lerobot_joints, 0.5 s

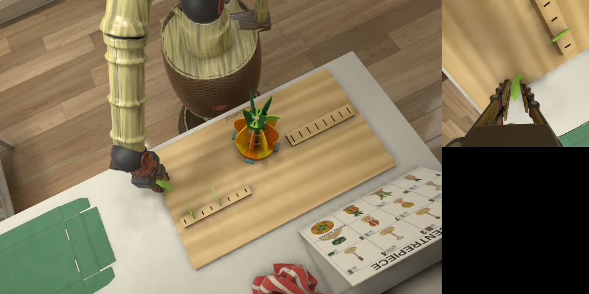R joints 24 10 34 97 0 39 -102, 504 -211 31, 0 0 -100, 98 -21 0, 25. Torso joints 138. Camera 780 29 1028, -34 -4 -94, 12 99 -8
{"j1.pos": 24.2, "j2.pos": 9.6, "j3.pos": 33.9, "j4.pos": 97.2, "j5.pos": 0.2, "j6.pos": 39.2, "j7.pos": -102.2, "grip.pos": 19, "t1.pos": 138.4}

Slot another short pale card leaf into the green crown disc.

{"j1.pos": 24.4, "j2.pos": 9.7, "j3.pos": 33.9, "j4.pos": 97.2, "j5.pos": 0.9, "j6.pos": 39.3, "j7.pos": -102.9, "grip.pos": 13, "t1.pos": 138.3}
